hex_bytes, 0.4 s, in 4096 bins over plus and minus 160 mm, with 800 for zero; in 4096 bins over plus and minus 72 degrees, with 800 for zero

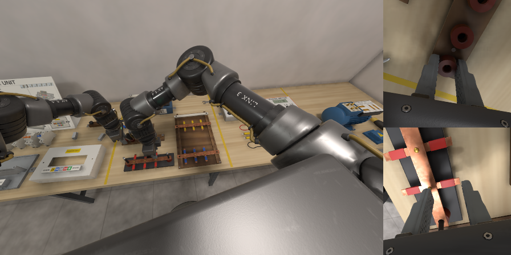R -182 584 285, 0 100 0, -12 0 99, 38. L -379 622 379, 1 100 0, 32 0 -95, 22. Base. Camera 643, 0 80 60, 100 0 0

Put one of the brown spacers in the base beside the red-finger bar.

443AE78057FD8027EFA72800800800800800800FF4800800800
